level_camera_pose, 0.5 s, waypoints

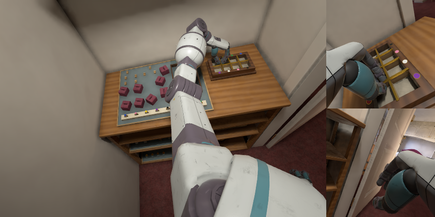R 462 981 150, 18 82 54, 57 -53 62, 30, tips 21 33 154, 30 83 155, 6 83 154. L 217 757 782, 10 99 -13, -100 9 -2, 0, tips 22 -47 152, 30 -67 154, 7 -66 154. Base. Camera 1604, -15 83 53, 98 18 0
R616745288518582554557447562030t500500500i500500500m500500500 L554689445510599487400509498000t500500500i500500500m500500500 B500500500

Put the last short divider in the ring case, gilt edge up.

Rm500499499 L554690445510599489400509498000t500500499i500499500m500500501
